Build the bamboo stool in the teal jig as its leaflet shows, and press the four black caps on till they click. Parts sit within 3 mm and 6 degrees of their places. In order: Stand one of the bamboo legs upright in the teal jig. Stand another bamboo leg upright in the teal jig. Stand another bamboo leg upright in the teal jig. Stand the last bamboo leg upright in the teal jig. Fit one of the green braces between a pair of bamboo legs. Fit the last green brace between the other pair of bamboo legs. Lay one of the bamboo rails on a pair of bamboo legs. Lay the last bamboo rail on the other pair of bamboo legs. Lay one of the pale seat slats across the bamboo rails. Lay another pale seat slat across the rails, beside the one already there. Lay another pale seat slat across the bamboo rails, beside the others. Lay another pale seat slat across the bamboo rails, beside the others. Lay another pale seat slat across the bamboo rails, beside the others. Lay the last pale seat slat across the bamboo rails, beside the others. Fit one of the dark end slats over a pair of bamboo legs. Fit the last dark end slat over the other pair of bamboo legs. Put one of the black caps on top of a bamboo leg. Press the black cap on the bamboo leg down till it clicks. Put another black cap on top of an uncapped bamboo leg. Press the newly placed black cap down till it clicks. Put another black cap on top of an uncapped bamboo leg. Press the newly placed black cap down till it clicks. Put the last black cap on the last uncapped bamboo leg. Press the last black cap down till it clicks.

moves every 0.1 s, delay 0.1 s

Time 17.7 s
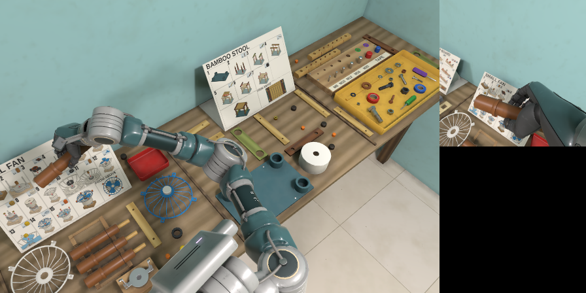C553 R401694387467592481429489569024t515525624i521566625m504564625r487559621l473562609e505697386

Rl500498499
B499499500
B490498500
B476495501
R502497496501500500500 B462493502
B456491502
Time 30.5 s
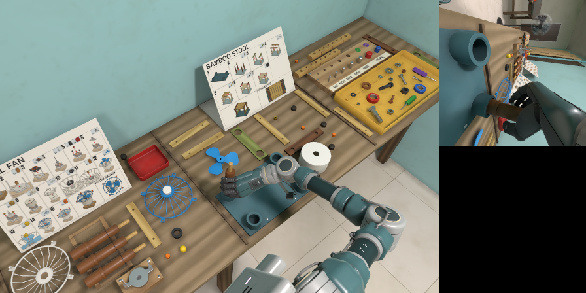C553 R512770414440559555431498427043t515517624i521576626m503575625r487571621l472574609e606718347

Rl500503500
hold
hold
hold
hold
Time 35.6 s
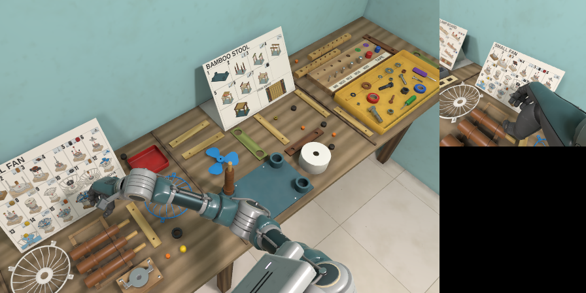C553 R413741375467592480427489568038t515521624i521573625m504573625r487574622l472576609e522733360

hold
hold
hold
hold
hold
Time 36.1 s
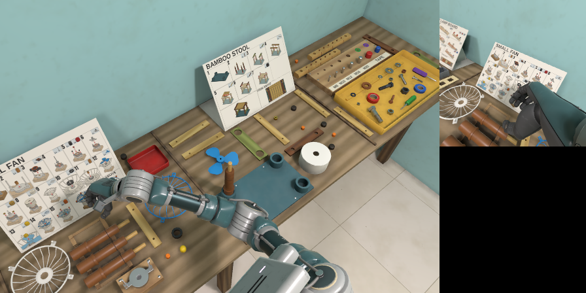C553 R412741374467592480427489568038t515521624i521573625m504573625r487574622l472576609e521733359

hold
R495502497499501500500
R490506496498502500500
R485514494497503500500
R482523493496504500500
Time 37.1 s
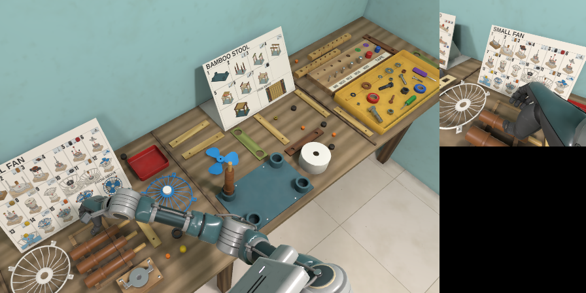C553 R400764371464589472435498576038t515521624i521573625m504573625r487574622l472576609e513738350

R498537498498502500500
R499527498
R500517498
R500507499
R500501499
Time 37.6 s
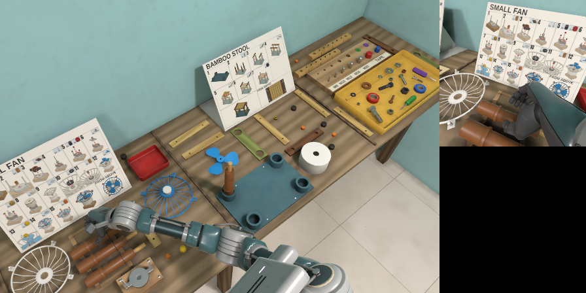C553 R399779371464589471437500578038t515521624i521573625m504573625r487574622l472576609e513743345

R500499499
hold
R500501499
R500506499500501500500
R500513498
R499520498500502501500e499502497
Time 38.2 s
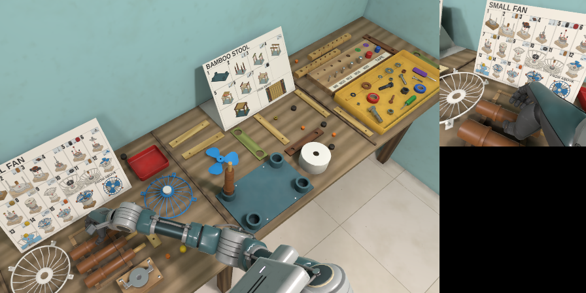C553 R399781371464589471438500578038t515521624i521573625m504573625r487574622l472576609e513743344

R499523499
R500518500
R501511499
R501505498
hold
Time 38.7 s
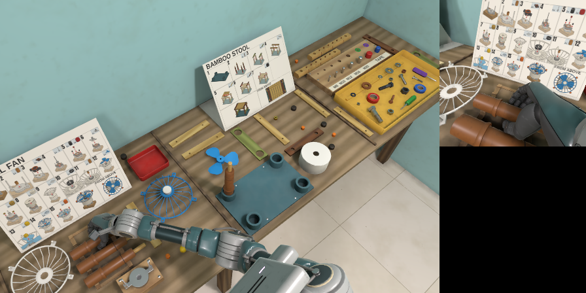C553 R398790371462588472439499579038t515521624i521573625m504573625r487574622l473576609e512744342

hold
R500500499t500502500i500497500m500498500r500497500l499498500
R500499499t500505500i500495500m500495500r500495500l499495500
Ri500495500r500495500
R501499499t500504500i500495500m500495500r500495500l499495500
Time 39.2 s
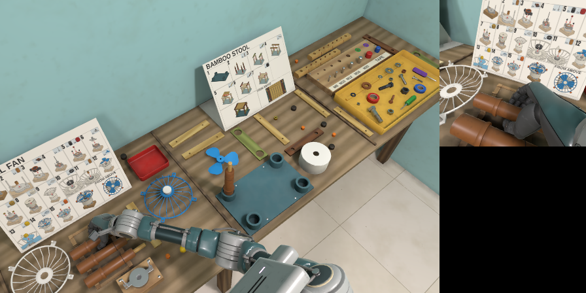C553 R398790371463588472439500579030t515524624i521569625m504569625r487570622l474572609e512744342

Rt500499500i500495500m500495500r500495500l499495500
Ri500499500r500495500l499495500
Rm500495500r500495500l499495500
Ri500501500m500495500r500495500l499495500
R500499499t500508499i500495499m500499500l499495500
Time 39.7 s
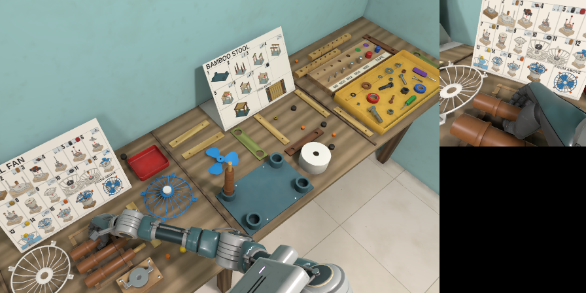C553 R399790371463588472439500579029t515522624i521568626m504564625r487563622l474566609e512744342

R500496499t501522495i500488497m500497498l498497500
R501490499t503533489i499483495m500494497l498499500
R500479499t503530489m500492496l499499500
R500469499t502521493i499486495m500494497
R501458499501500500500t502521493i500484495m501493497
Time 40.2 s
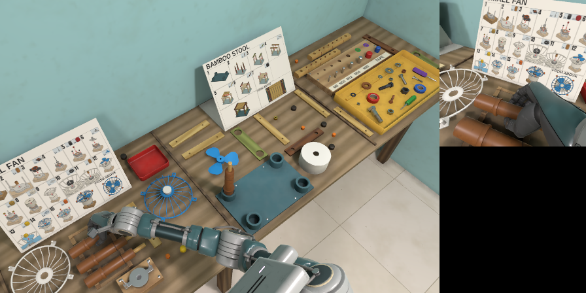C553 R399784371462588472439500579024t516527624i520567626m503565625r487561622l472563609e513744343

R502451499502499500500t502524492i500482494m501492497
R504446498504496500500t502528490i500481494m501491497
R508445499506494500500t502529489i499480493
R512445500509491501500t503531488i499478493m500488496r500498500l500498500e509485521
R515446499512488502500r500497500e512483523
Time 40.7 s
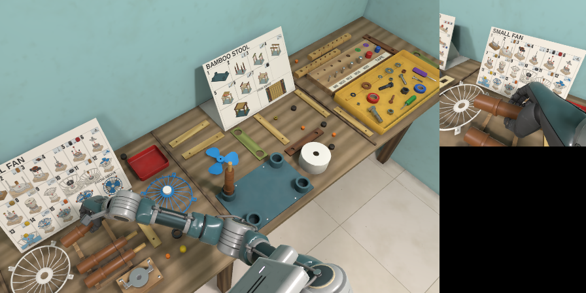C553 R401757371464590476434493575024t515527624i521567625m504564625r487560622l472562609e514739349

R517446499513487502500
R517446499513487502500t503532488l501498499
R517446499513487501500r501495498
R517446499514487501500
R518447500514487502500i499478492r500497499
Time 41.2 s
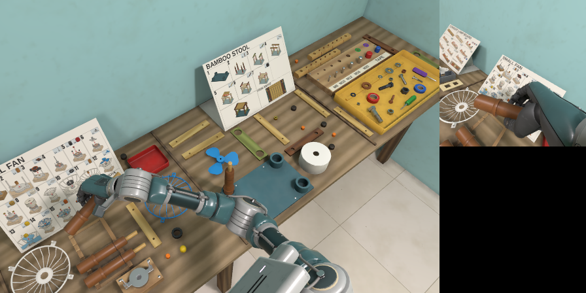C553 R410728372465593490419475554023t515526624i521566626m503563625r488557621l473560609e520730361

R519450500513487502500
R524456500513487502500
R530465501514487502500r500499500
R539477502514487502500
R546486503513487501500r500501500
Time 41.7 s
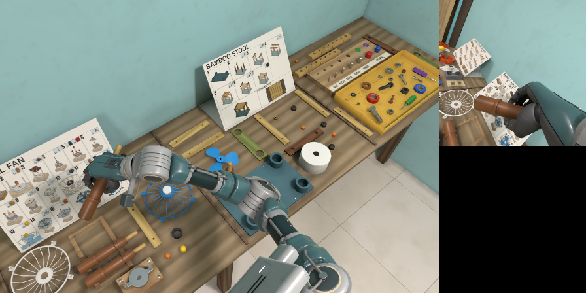C553 R426705374461592507411461521022t515527624i522566626m503562625r487556621l473560608e532719372

R552495504513487501500
R555499505513487502500r500500499
R556501505513487502500r501497499
R555501505513487501500
R555501504513487501500
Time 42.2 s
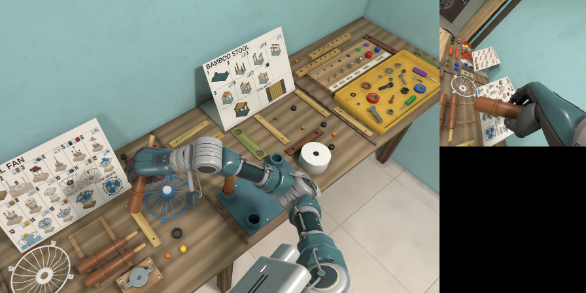C553 R452703377456588519410456492022t515527624i522566626m503562625r488556621l473560608e556721374

R555501505513488501500
R556502505513488501500r499500500
R556502506513487501500
R557501506513487502500
R555501506513487502500e565472468
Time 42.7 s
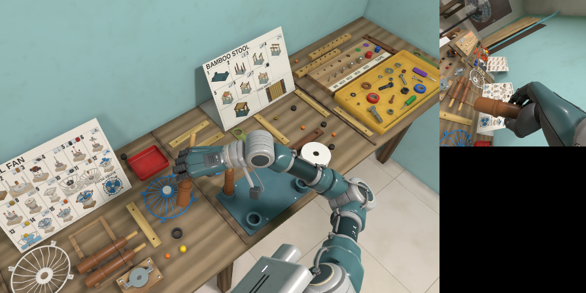C553 R482703380448580529417460461022t515527624i522566626m503562625r487555621l473560608e591717367

R548502505512489501500e550477470
R541503505510491500500e530500474
R538507505510491500500
R539516506511489501500
R540526505512488501500
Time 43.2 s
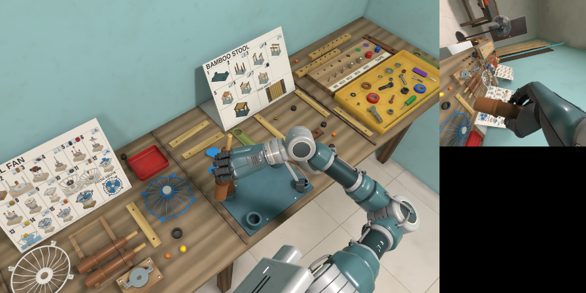C553 R508706383438570534431470434022t515527624i522566626m503562625r487555621l473560608e613718349

R536538504513488501500
R530546503514488501500
R526551503513488501500t505531488r501501500e498530470
R525552503513488500500
R524553502512488500500
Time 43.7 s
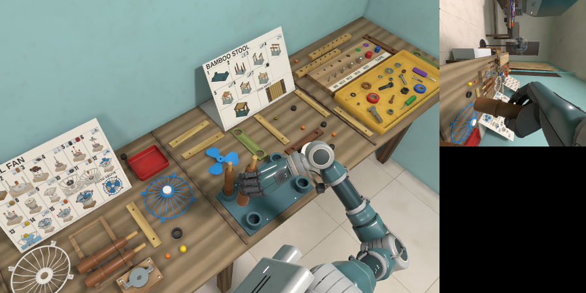C553 R522726385428560535447486416022t515527624i522566626m503562625r488556621l473560608e612736336

R521551502511489500500i498477492r500498499
R516548501508492500500
R511544500506495500500
R506537499
R502528499501499499500e499503493
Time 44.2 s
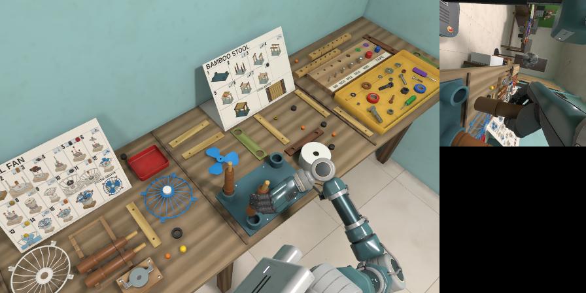C553 R531751386422553533461499408022t515527624i522566626m503562625r488555620l473560608e609745325

R500519499
R500511499
R500504499
R500500499
hold
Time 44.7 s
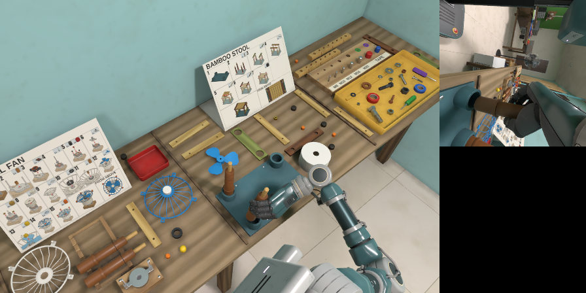C553 R531759386422553533461500408022t516527624i522566626m503562625r488555620l473560608e609746323

hold
R500500499499500498500
R499501499497500493500
R498503500495500491500
R498504499497500494500
R499504499499500498500
R500505498
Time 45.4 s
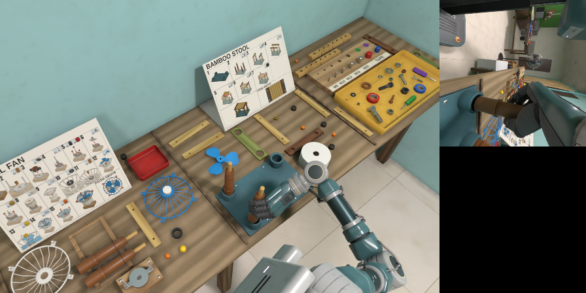C553 R531761387428562530461499408022t516527624i522566626m503562625r488555620l473560608e610744326

R500505498
R500506498
R499506499
R499505499
R499504499
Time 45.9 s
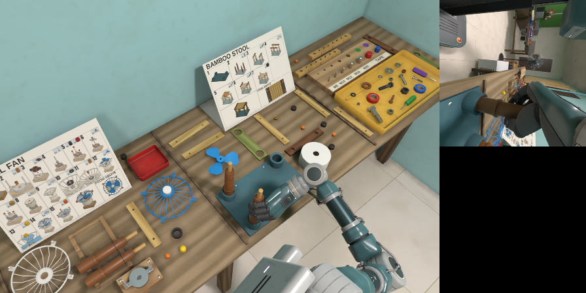C553 R531764387428563530461499408022t515527624i522566626m503562625r488555620l473560608e609745326

R500505499
R500505499
R499505498
R499505498i498476491m502491496r500499500
R500505499
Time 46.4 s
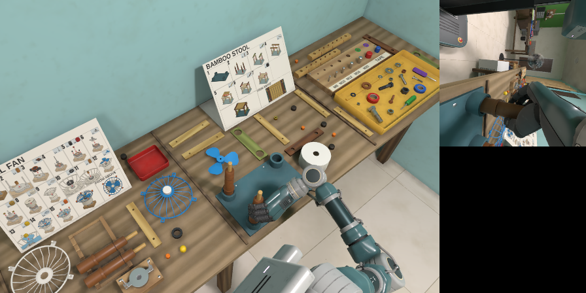C553 R531767387428562530461499408022t515527624i522566626m503562625r488555620l473560608e609745325

R500505499
R499505499
R499505498i499477491r500501500
R500505498
R500506498
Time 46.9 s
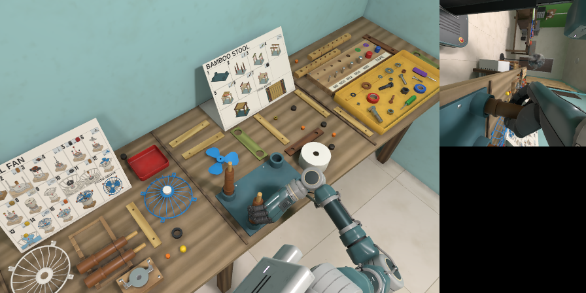C553 R531770387428562530461499408022t515527624i520566626m505562625r488555620l473560608e608746324

R500507498
R500499499500500500500i501478492m500492496r500498500
hold
hold
Rr500503501
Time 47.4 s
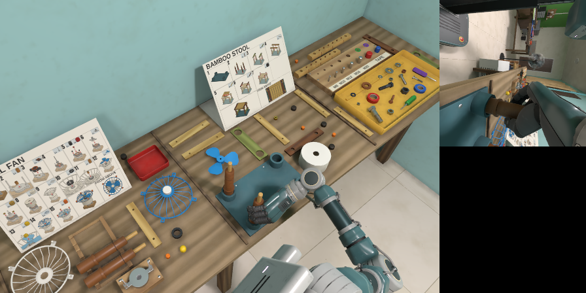C553 R531770387427562530461499408019t515528624i519565625m505560624r488554620l473560608e608747324

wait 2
Rt504523493i501484495m500495499r500501500l499500500
R501499497t501508498i500494498m500498499r500499500l499500500
R501499497499500499500t500499500i500501500m500501500l500501500
Rt500499500i499501500r500500499l501502500
Rt500499500i500502500m500502500r500502500l501503500
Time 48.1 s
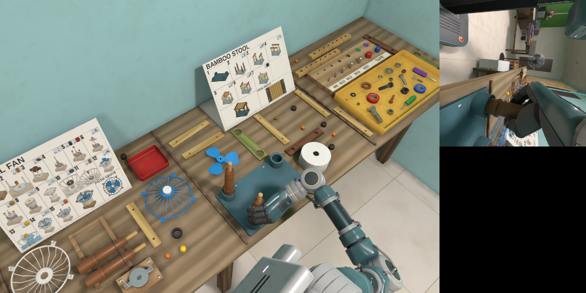C553 R531770387428562530461499408023t514526624i519566625m504561625r488556621l473560608e608746324

Rt500499500i500502500m500503500r500503500l500503500
Rt501496500i500506500m500508500r500508500l500507500
Rt501490500i501510500m500511500r500518500l499515501
Rt501490500i501508500m500512500r500517501l500514501
Rt500495500l499510500
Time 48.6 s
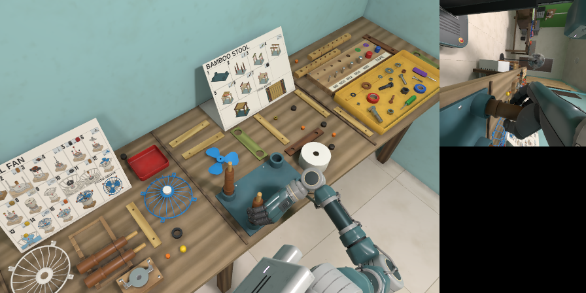C553 R531770386428563529461499408035t515521624i519572625m504569625r488565621l473569609e608746324

Ri501501500r500505500l500504500
Rt500501500m500502501
Rl500501500
Rr500501500
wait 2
R502497498m500499500r500496500l500496500
R506493496t501509499i500495499m500497499
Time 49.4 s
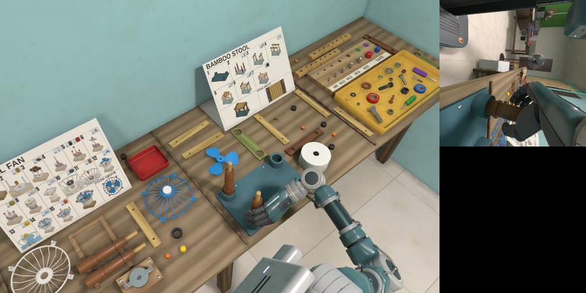C553 R531770386428563529461499408046t515516624i521577625m504578626r488578621l473579609e608746324

R513487493t500502500i500498500m500497500r500498500l500499500
R518481489500501500500t500505500i500497500m500498500r500499500l500499500
R520472484499502500500t501514497i500492499m500495499
R519466480497503500500t500502500i500498500m500499500
R515462475496504500500t500497501i500501500
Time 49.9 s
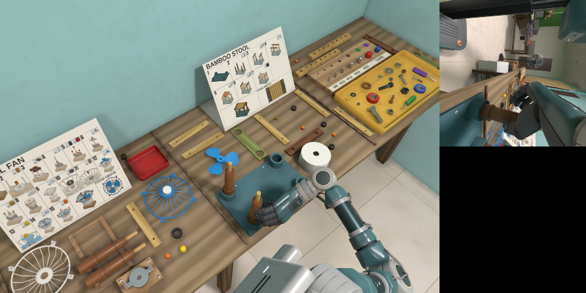C553 R538762382428563530460498409035t515523624i521572625m504574625r488574621l473576609e613744319

R511462471495505500500t499492502
R508467465494506499500
R506474461493506499500
R505482461494505499500e506499467
R504489465495504500500e504499468
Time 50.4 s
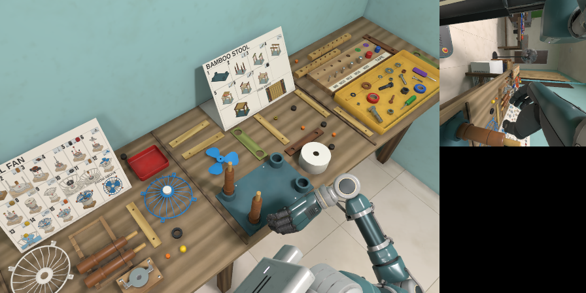C553 R545743364433567531450489414038t515521625i521573625m504574625r488574621l473576609e619742303

R503494474497503500500
R502497484498502500500
R500499492
R499499498499500500500
hold
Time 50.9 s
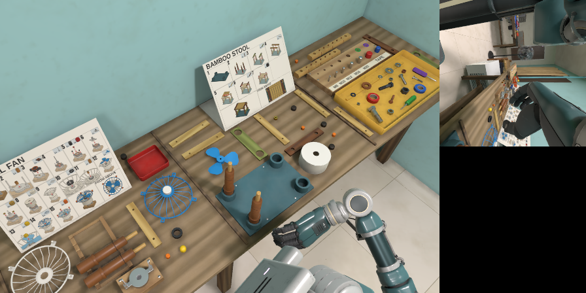C553 R547741354434569531446486417038t515521625i521573625m504574625r488574621l473576609e619742294

R499500500
hold
hold
R498501500
hold
hold
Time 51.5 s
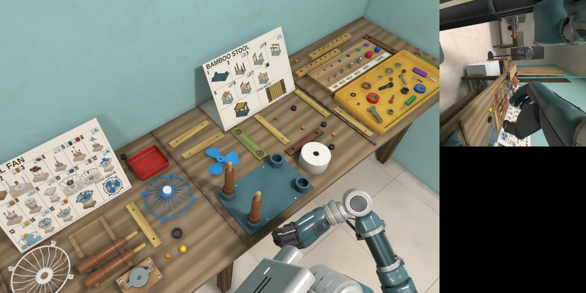C553 R547741354434569531446485417038t515521625i521573625m504574625r488574621l473576609e619742294

hold
B498497500
B491488500
B483477500
B478470500
B480472500
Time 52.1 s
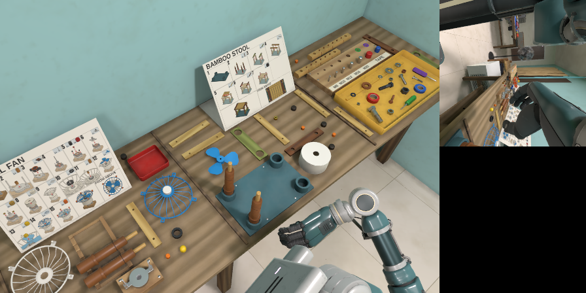C553 R554741354434569531446486417038t515521625i521573625m504574625r488574621l473576609e625742295

B486481500
hold
hold
hold
hold
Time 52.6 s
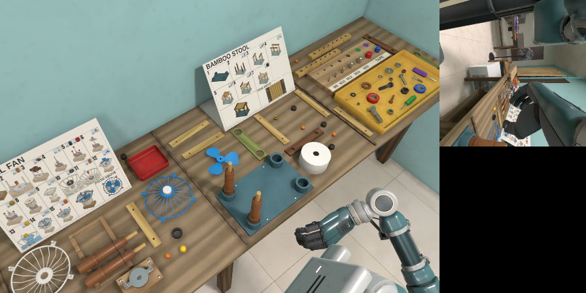C553 R562741354434569531446486417038t515521625i521573625m504574625r488574621l473576609e635742295

hold
hold
hold
hold
R493500500499501500500
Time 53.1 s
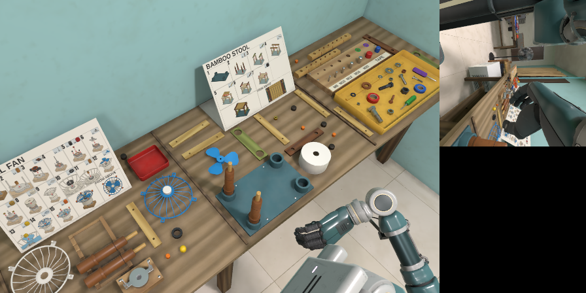C553 R563741354434569531446486417038t515521625i521573625m504574625r488574621l473576609e635742295

R486500500497503500500
R476500500494506499500
R467500500492509498500
R458501501489512498500
R451501501488513499500
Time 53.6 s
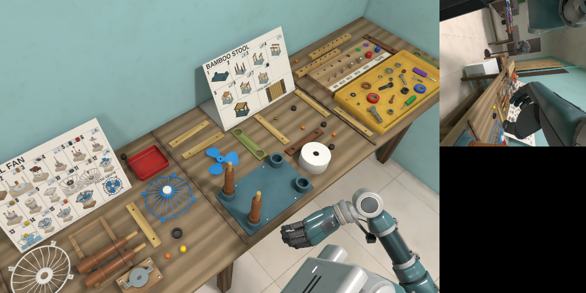C553 R551741355439573530437479425038t515521625i521573625m504574625r488574621l473576609e634742299

R448500501487514499500
R448500501487514499500
R448500501487514499500
R448500501487514499500
R448500501487514500500
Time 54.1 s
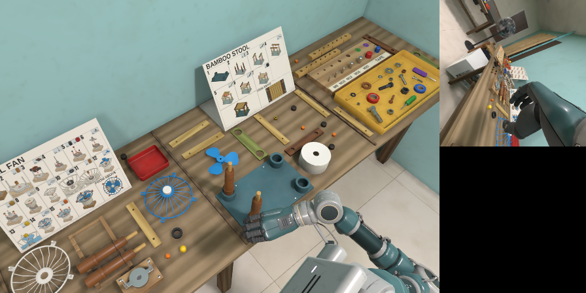C553 R525743356449582526420466450038t515521625i521573625m504574625r488574621l473576609e631743317

R448500501487514500500e465515536
R448500501487514499500e453522530
R448501501487514499500e444526522
R448501501487514499500e439526515
R448500501487514499500e437523509
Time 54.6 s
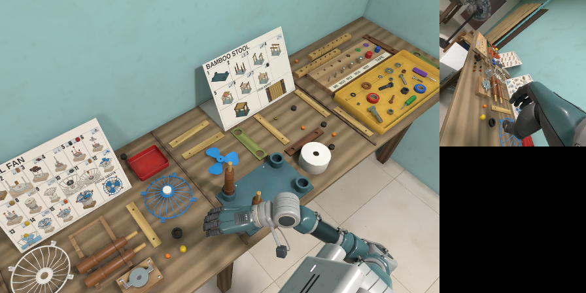C553 R498744357457589517410460482038t515521625i521573625m504574625r488574621l473576609e609751335

R448500500487514499500e436519504
R449501500487514499500e436515500
R449501500487514498500e438511497
R449502501487514498500
R450505501487514498500
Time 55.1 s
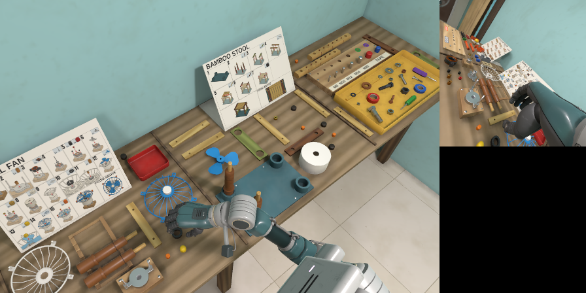C553 R471745358463593505409462515038t515521625i521573625m504574625r488574621l473576609e575761338

R451509500487514498500e458495502
R451512500487514499500e469488513
R452515501488514499500e473484518
R452517501487514498500e471482517
R452517500487515498500e469480515
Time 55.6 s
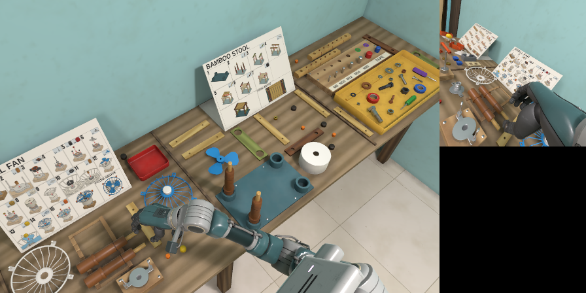C553 R445751358466594491415473545038t515521625i521573625m504574625r488574621l473576609e554757341

R452517500487515499500e468478514
R453517501487514499500e466478510
R454518502487514499500e461482498
R455519500488514498500e459485488
R461524498490512498500e465484489
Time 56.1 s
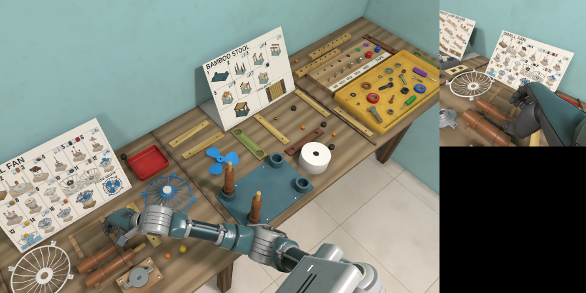C553 R420761360464591478430490571038t515521625i521573625m504574625r488574621l473576609e535746346

R468529499491509499500e474483496
R479532500494506500500e484486502
R488531500497504500500e491489504
R496525499e496492505
R500517499e499494505
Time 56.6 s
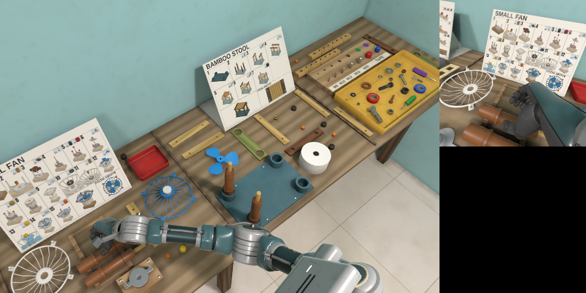C553 R407776360463588472439500580038t515521625i521573625m504574625r488574621l473576609e523739345

R501509499e500496503
hold
hold
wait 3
R501498498
hold
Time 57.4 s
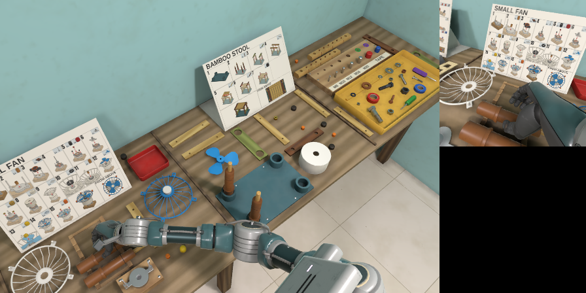C553 R407779360463588472440500580038t515521625i521573625m504574625r488574621l473576609e523737346

hold
hold
R500507500e498497502
R500515500e498495504
R500520500500499500500e497495503
R501523500e496495501
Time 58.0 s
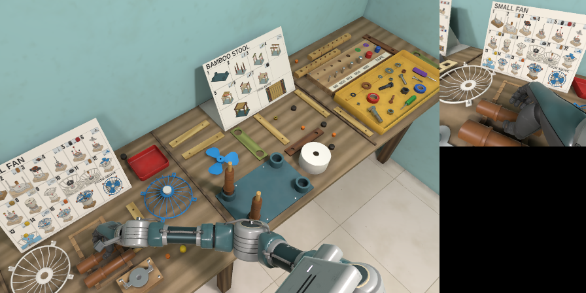C553 R407782360463588472440500580038t515521625i521573625m504574625r488574621l473576609e523736347

R501519499e496496500
R500511499e496497499
R500504499e497498499
hold
R501501499
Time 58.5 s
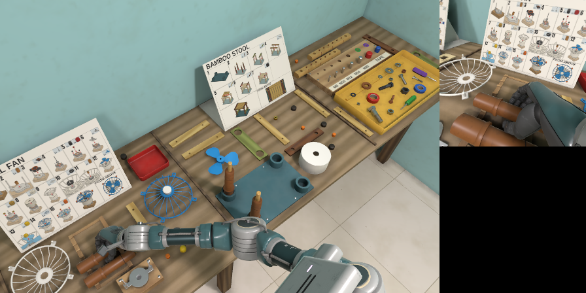C553 R407790360463588472439500579038t515521625i521573625m504574625r488574621l474575609e522735348

Rl498501500
Rt500504500i500498500m500497500r500497500l498498500
R501500499t500506500i500496500m500495500r500495500l498495500
R501499499m500495500e499496503
Rt500505500i500496500m500495500r500495500l499494500
Rt500500499i500496500m500495500r500495500l499495500
Ri500501500m500495500r500495500l499495500
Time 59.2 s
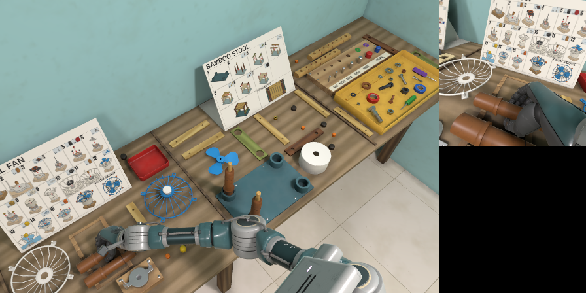C553 R407790360463589472439500579028t515526625i521570625m504568625r488569621l474571609e522734349

Rt500502500i501500500m499500500r500496500l498495500
Rt501516497i500495499m500498499l498497500
Rt503528491i500487496m500495497
Rt504534486i499482495m500491496
R500499499t503532487m500490496r500495498l499499500
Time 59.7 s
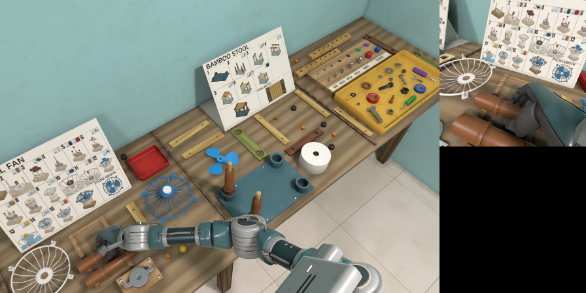C553 R407790360463589472439500579024t515528624i521569625m504566625r488564622l474566609e522734349

R500496499i499481494
R500491499i499480494l500498500
R500481499t502527490i499482495m501491497l500498500
R501471499t501520493i500485496m501493497r500499500
R501459499
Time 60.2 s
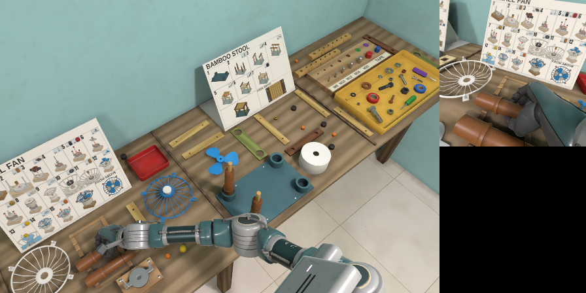C553 R407786360463588472439500579023t516530624i520569625m504566625r487561621l473565609e523733350

R502452500501499500500t501524491i500483495m501492497e503482516
R505448503503497500500t502527490i499482495m500491497r501498500l500499500e505478520
R509448504506495500500t502530488i499480494m500490497r501497499e507477521
R514448507509492499500
R517448509511490499500l500499500
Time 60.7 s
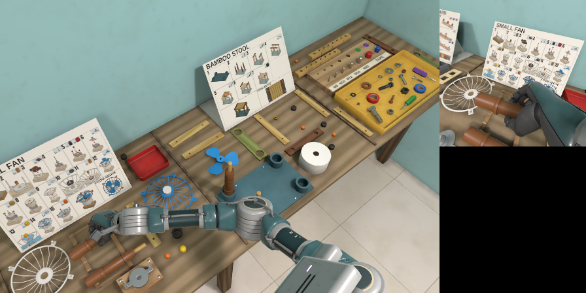C553 R409761362464590475436496577023t515530624i521569625m504566625r488561621l473564609e526724359

R519449511512490499500
R519450511513489500500
R519450511513489500500e516471519
R520451511513489499500
R522454512513489499500
